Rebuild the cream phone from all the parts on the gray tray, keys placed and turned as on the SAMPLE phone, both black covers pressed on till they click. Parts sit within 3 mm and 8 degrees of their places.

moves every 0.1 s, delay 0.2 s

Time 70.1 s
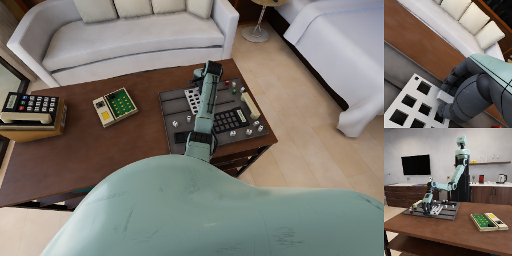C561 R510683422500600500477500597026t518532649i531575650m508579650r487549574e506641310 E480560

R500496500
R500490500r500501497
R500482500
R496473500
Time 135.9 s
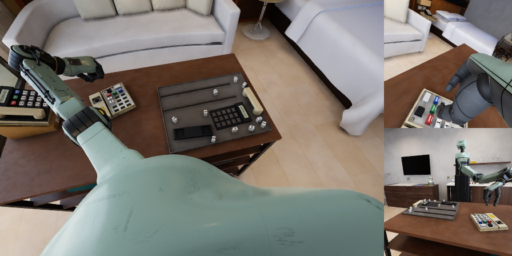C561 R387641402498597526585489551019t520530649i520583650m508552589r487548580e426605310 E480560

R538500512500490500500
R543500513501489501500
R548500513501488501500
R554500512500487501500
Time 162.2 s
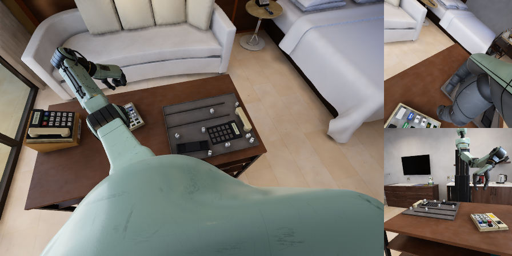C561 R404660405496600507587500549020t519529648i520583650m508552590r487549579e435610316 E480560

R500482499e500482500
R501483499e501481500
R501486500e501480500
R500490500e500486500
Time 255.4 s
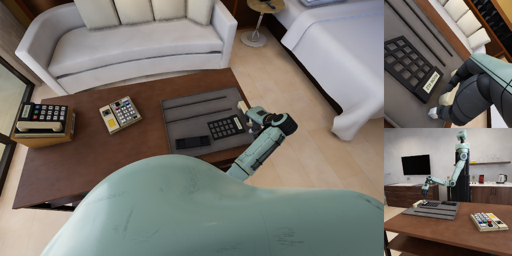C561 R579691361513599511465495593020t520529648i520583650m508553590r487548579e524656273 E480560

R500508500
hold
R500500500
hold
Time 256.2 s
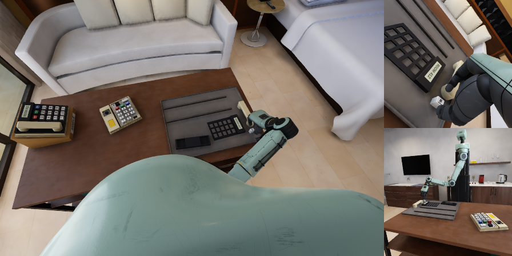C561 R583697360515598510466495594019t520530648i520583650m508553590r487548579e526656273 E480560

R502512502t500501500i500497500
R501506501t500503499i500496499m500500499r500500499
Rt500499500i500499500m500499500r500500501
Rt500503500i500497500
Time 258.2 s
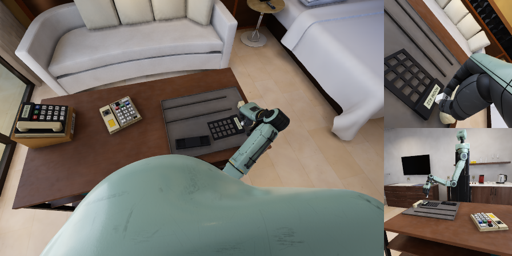C561 R565685365512599512464493593002t519540648i521570650m508553578r487549570e520658273 E480560

R439501507502498504500
R439501507501498505500
R439500507502497505500
R439500508502497505500
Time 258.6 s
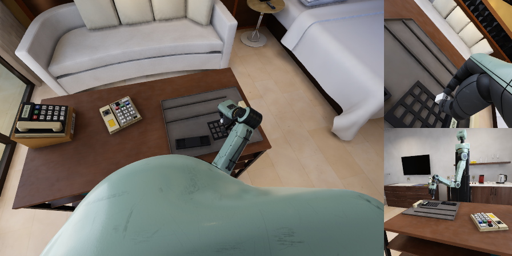C561 R538685368507599514462489592003t519540648i521570650m508554576r487551568e508662267 E480560

R439500508502498505500
R439501509502498505500
R439501509502498505500
R440500510502498504500
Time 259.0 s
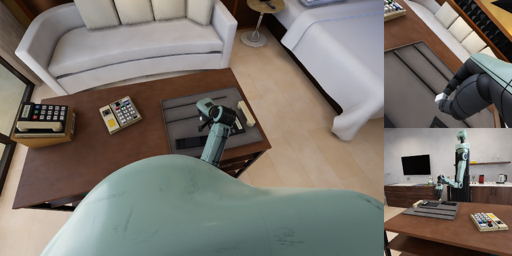C561 R510685372500599517460485590003t519540648i521570650m508554576r487552568e500663263 E480560

R440500510502498504500
R439500510502498505500
R439500510502498505500
R440500510502498504500
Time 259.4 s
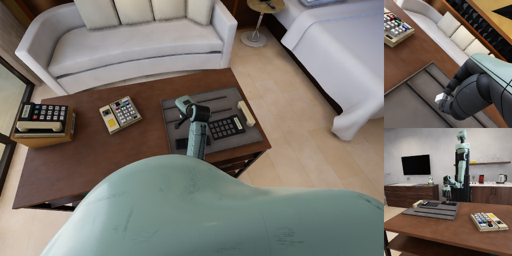C561 R483685377494598519458481589003t519540648i521570650m508554576r487552568e495664261 E480560

R440500510502498504500t503512496i502489496r500500499
R439500509502498504500
R439501508502498504500
R439501507501498504500
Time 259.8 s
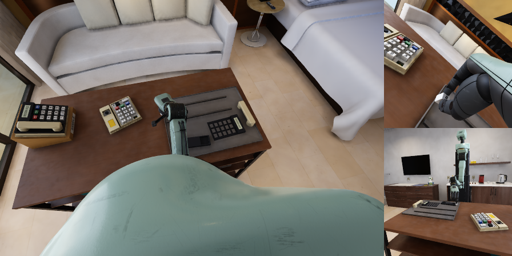C561 R456685382488597521457476587003t520541648i521570650m508554576r487552568e491663264 E480560

R440501506501498504500
R445506505502498503500
R453513504501499503500
R468520503501499503500
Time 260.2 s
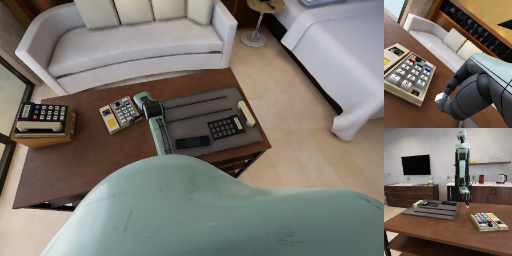C561 R429686385483596522456473586002t520541648i522570650m508554576r487552567e485662270 E480560

R482525502
R493523501
R498517500
R500509500
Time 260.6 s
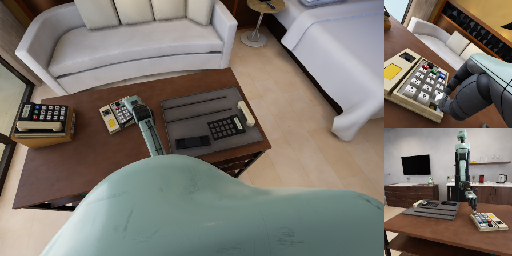C561 R416695386481596522455472585002t520541648i522570650m508554576r487552567e481661273 E480560

hold
hold
hold
R501502501
R501504502501500499500
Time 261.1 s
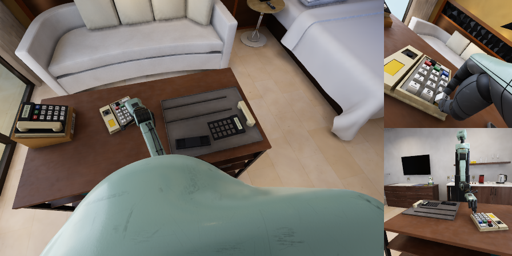C561 R416698386480595522455471585002t520541648i522570650m508554576r487552567e481661272 E480560

R500504502
R500504500
R501503500
hold
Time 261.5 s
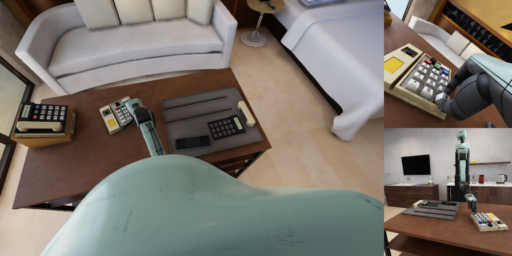C561 R416700387481595523455471584002t520541648i522570650m508554576r487552567e481661273 E480560

R502500500500500499500
R502501500500500498500
R499501499500501493500
R495502499501501489500
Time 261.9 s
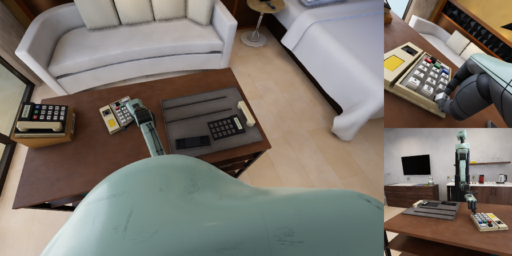C561 R417700387482596523455471584002t521541648i522570650m508554576r487552567e481661272 E480560

R494502499502501486500
R494502499502501486500
R496501499502501491500
Rt500511497
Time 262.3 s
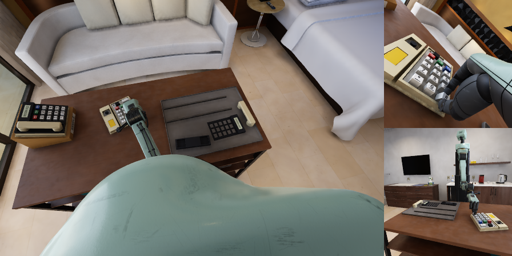C561 R416701387499597525452478585002t521541648i522571650m508554576r487552567e478660274 E480560

hold
hold
Rt501509498i501491498
R500501500t500503499i500497499
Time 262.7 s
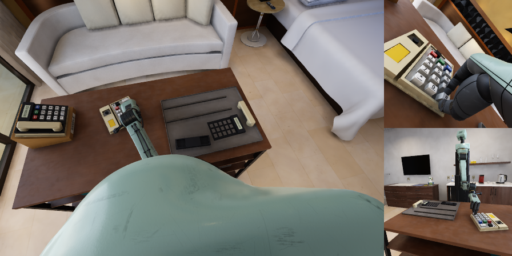C561 R415701387504596526451479585003t520541648i522571650m508554576r487552567e476659275 E480560

R500501500499500501500t500499500i500501500
hold
R501500501500500500500t500499500i500501500
R500499500
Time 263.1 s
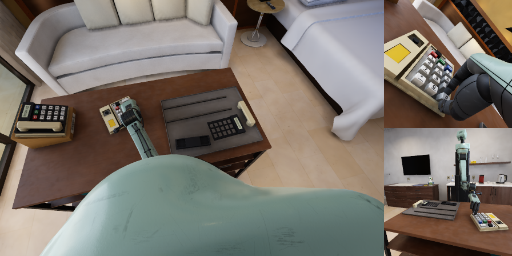C561 R415702387503597525451479585005t520539648i521572650m508554576r487552567e476659275 E480560

R500495500t501497500i500503500
R500492500t500493500i499508500m500499503r500499504
R500487500t500490500i499511500m500500505r500498506
R500483500t499488500i498512500m500497507r500499506
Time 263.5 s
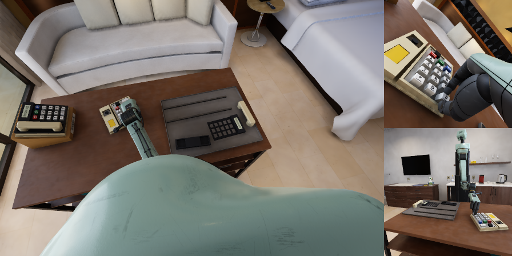C561 R415700387504597526451479585008t520537648i521574650m508554576r487551567e476659275 E480560

R503481499t500488500i499511500m500499508r500499507
R509482498t500488500i499511500m500500507r500499506
R524488495498502501500t500488500i500511500m500501506r500499505
R539494491496504502500t500490500i500510500
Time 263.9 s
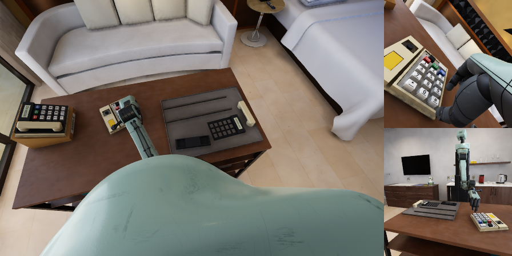C561 R416693386504597526451479585028t520523648i520589650m508551585r487549576e476659275 E480560

R551498487496505502500
R557500484495505503500t500497500
R559500482495506503500
R559500480495506503500
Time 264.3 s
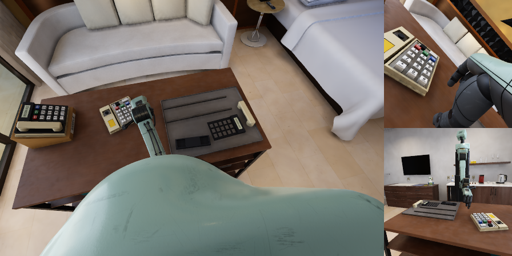C561 R435690381502598521457482588045t520512648i520600650m508552589r487549579e482662269 E480560

R558501477494507504500
R558501476494507504500
R557500474494507504500
R556500472494507504500
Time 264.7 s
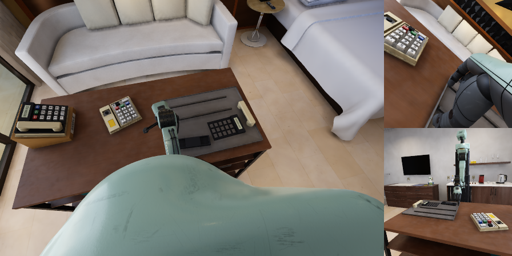C561 R460690371496599514467486593046t520512648i520600650m508552589r487549579e490664258 E480560

R554501471494507504500
R552501470494508505500
R548502471494508505500
R542504473494507504500
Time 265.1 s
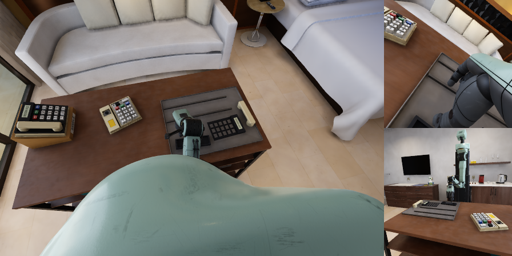C561 R484690358489599507478491597046t520512648i520600650m508552589r487549579e493665246 E480560

R531512479496505503500
R520520486497504502500
R510521493
R504517498
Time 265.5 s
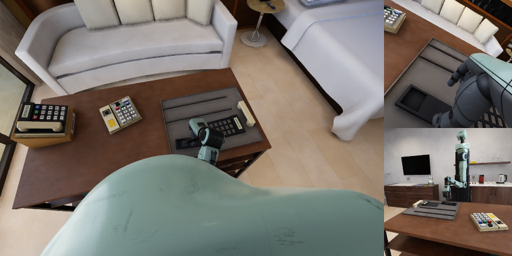C561 R500694347483598502487496599046t520512648i520600650m508552589r487549579e491665240 E480560

R501510500
hold
hold
hold
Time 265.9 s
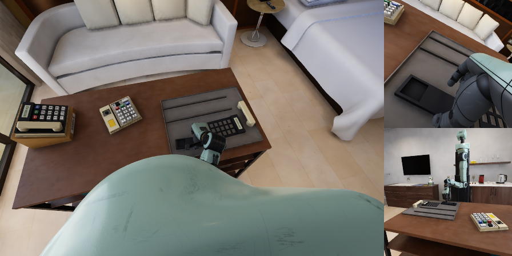C561 R502700345483598501488497599046t520512648i520600650m508552589r487549579e490665237 E480560

R499509500
R498518500
R497518500
R497513500
hold
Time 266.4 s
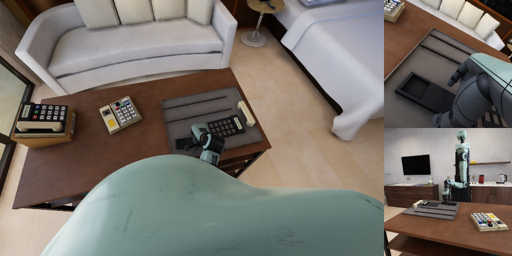C561 R501704345483599501488497599046t520512648i520600650m508552589r487549579e490665237 E480560

hold
R500503500
hold
Rt500503500i500498500
Rt500507500i500495500
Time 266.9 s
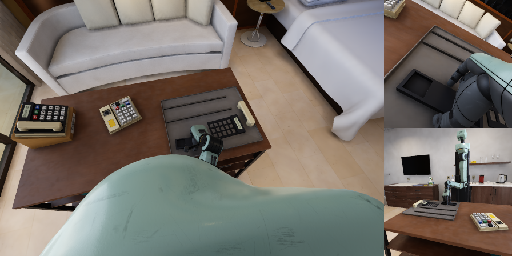C561 R501707346483599500488498599046t520511648i520600650m508552589r487549579e490665236 E480560

Rt500510500i500492500
Rt500506500i500499500
Rt500506500i500497500m500500499
Rt500510499i501492499m500500497r500500497
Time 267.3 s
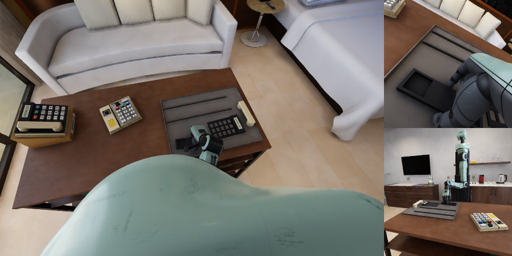C561 R501707346483599500488498599040t520514648i520595650m508552589r487549579e490665237 E480560

Rt500515499i501487499m500499496r500500496
Rt500515499i501488499m500500496
Rt501515499m500500496r500500497
Rt501515498i501489498m500500496r500500497
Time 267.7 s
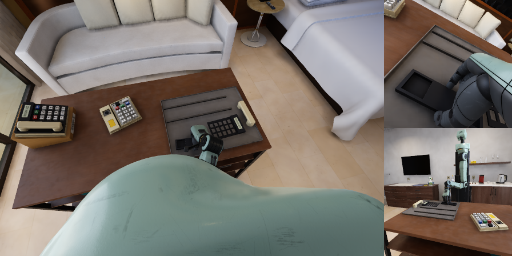C561 R501707346483599500488498599035t520517648i520590650m508552586r487549576e490665236 E480560

Rt500516498i501488498m500500496r500500497
R500502500m500500496r500501497
R500501500m500500496r500501497
R500499501
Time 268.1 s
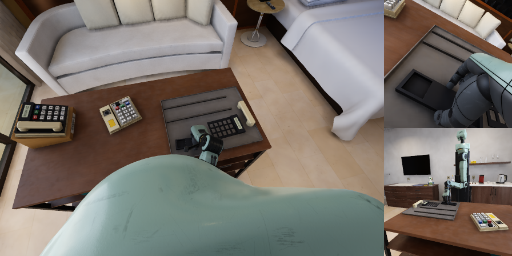C561 R501707346483599500488498599034t520518648i520590650m508552581r487549573e490665236 E480560

R500498501m500501497r500501497
R500496500
R500493499
R500486500t502515498m500501499r499501499
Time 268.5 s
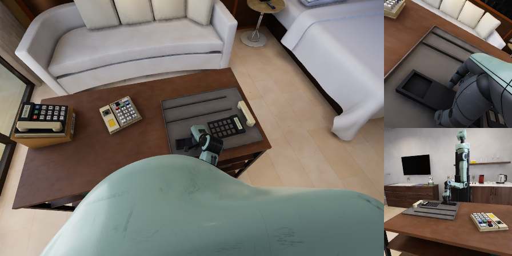C561 R501706345483599500488498599034t519519648i519590650m508553577r487550569e490665236 E480560

R500478500
R498468501
R496459503499502501500
R490452507499505500500
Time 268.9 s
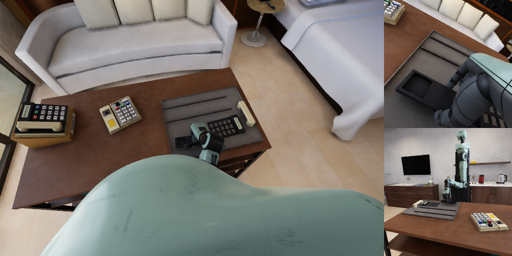C561 R500698345483599501488497599034t520519648i519591650m508554576r486551568e490665237 E480560

R482449511500507500500
R473456515500510500500
R467466519500513500500
R464477521500513501500
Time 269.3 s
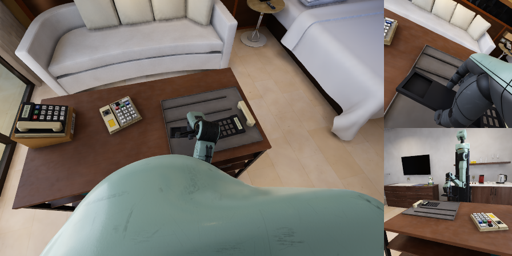C561 R494677349483599502498497600034t520519648i519591650m508554576r486551568e492665244 E480560

R462486520500513501500
R461491520501513501500
R458495520501513500500
R455498521500513500500
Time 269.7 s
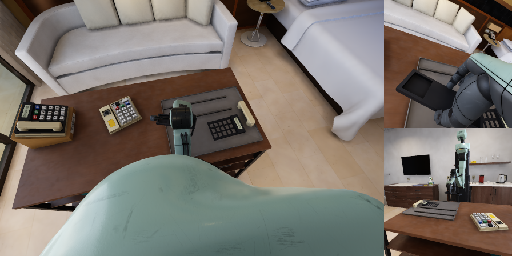C561 R478669358484598506518497598034t520519648i519591650m508554576r486551568e493665254 E480560

R451500521501514500500
R447500521501515500500
R444499521500515501500
R442499519500514501500
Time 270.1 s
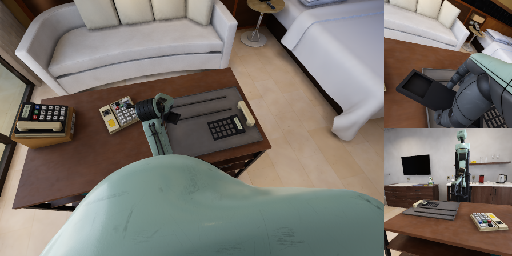C561 R458668368486599510539496592034t520519648i519591650m508554576r486551568e486663266 E480560

R442500517501513500500
R441500516501513500500
R442499514500513500500
R446499511500511500500
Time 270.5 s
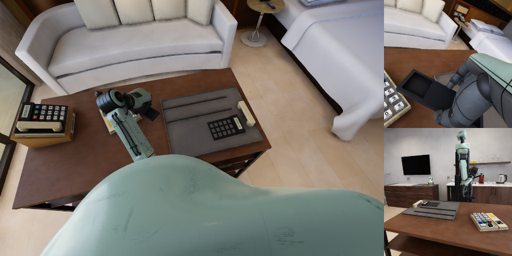C561 R432668377488598513559496581034t520519648i519591650m508554576r486551568e470657280 E480560

R449499509501510501500
R453499507501509501500
R456498506500508500500
R459499505500508500500
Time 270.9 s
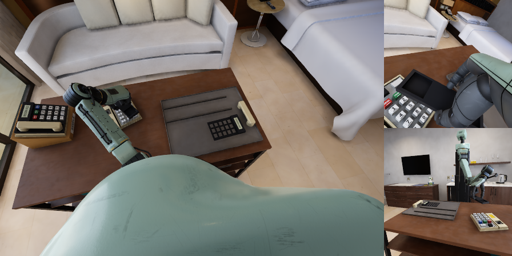C561 R408668383491598515572496569034t520519648i519591650m508554576r486551568e452645290 E480560

R463499503500507501500t500514498
R466499502500506501500
R469499502500505501500
R472499501500504501500
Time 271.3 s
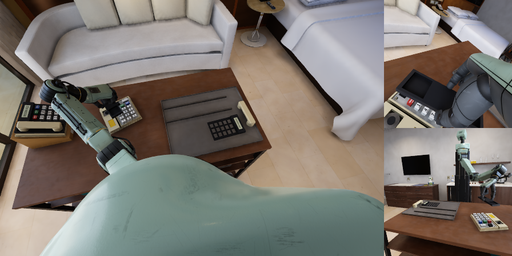C561 R391668385494598516580495560034t520519648i519591650m508554576r486551568e437631297 E480560

R476499501500504500500
R481499501500503500500
R487499500500502501500
R494499500
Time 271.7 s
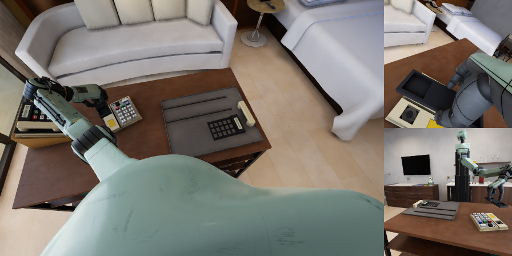C561 R379668386495598517584495554034t519519648i519591650m508554576r486551568e426616301 E480560

hold
hold
hold
R500501500
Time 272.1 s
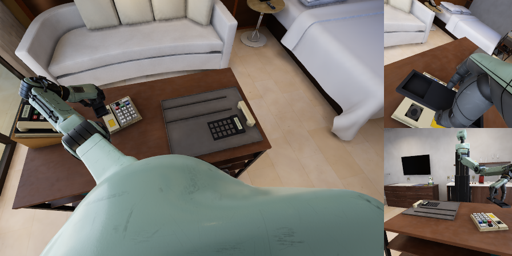C561 R376668386494598517585496553034t519519648i519591650m508554576r486551568e422610302 E480560

R500505500e499504500
R500512500e499511500
R500519500e499517500
R500524500e499518500
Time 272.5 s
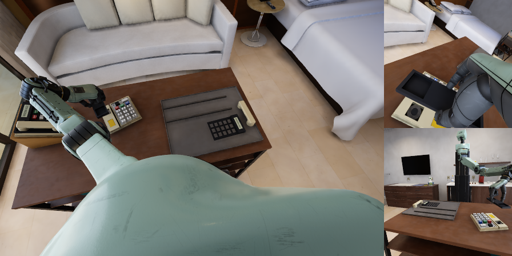C561 R376668386494598517585496553034t519519648i519591650m508554576r486551568e422610302 E480560

R500520500e499517500
R500517500e499517500
R501517500e499518500
R501517500e499518500
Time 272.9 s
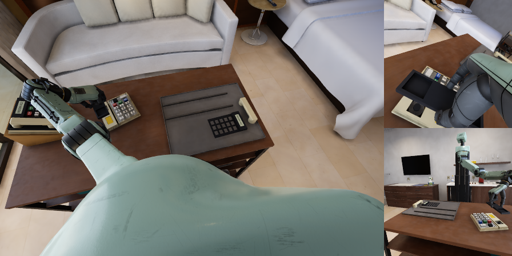C561 R376670386494598517585496553034t519519648i519591650m508554576r486551568e423609302 E480560

R500516500e499518500
R500516500e499518500
R500516500e499518500
R500518500e499518500
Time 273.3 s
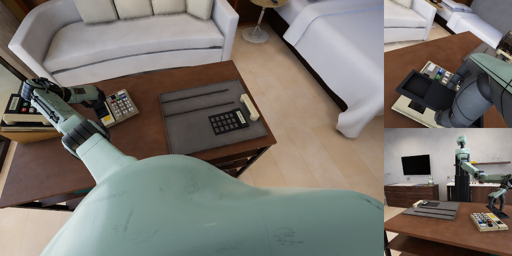C561 R376670386494598517585496553034t519519648i519591650m508554576r486551568e422609302 E480560

R500519500e499519500
R500517500e500520500
R500512499e500520499
R501506499e499513499
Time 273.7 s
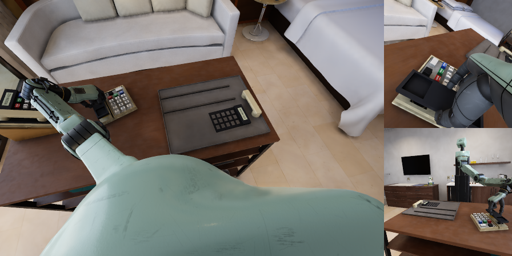C561 R376670386494598517585496553034t519519648i519591650m508554576r486551568e422609302 E480560

Re499504499
hold
R500500500
hold
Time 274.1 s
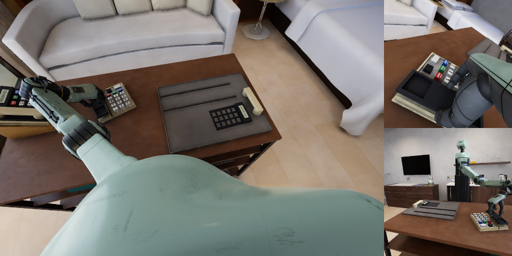C561 R376668386494598517585496553034t519519648i519591650m508554576r486551568e423611302 E480560

hold
R500503500501500500500
R500506500
R500507499501501500500
R500506500
